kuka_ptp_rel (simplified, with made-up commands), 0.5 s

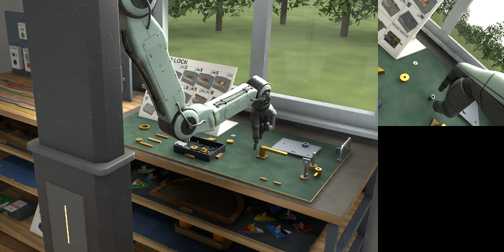R joints 18 17 86 16 -70 -26, 672 -118 66, 0 0 -100, 99 13 0, 16, tips 19 31 148, 21 81 150, 8 52 90, -13 48 80. Torso joints 767. Base. Camera -800 -758 735, 78 51 -37, 55 -83 1

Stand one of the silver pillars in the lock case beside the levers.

PTP_REL {A1 -0.83, A2 -1.00, A3 -2.58, A4 -0.08, A5 3.67, A6 -0.22}
GRIP(15.6)
